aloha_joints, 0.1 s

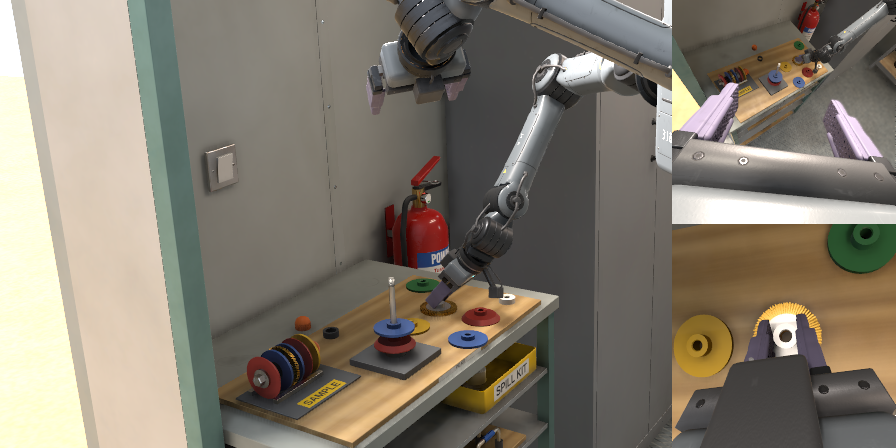R joints 32 80 -88 104 -1 -50 124, 376 -547 41, 48 -44 -76, -67 -74 0, 27. L joints 109 46 -80 85 -64 51 -110, 537 119 613, -3 -84 -54, -100 -2 9, 94. Torso joints 759. Base. Camera 773 1344 835, -9 -95 -30, -99 12 -7
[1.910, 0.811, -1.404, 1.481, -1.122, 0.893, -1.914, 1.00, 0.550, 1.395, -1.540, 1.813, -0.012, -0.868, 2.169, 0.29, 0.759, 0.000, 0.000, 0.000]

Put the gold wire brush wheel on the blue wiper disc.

[1.909, 0.811, -1.404, 1.481, -1.122, 0.892, -1.914, 1.00, 0.551, 1.401, -1.538, 1.818, -0.017, -0.869, 2.171, 0.00, 0.759, 0.000, 0.000, 0.000]
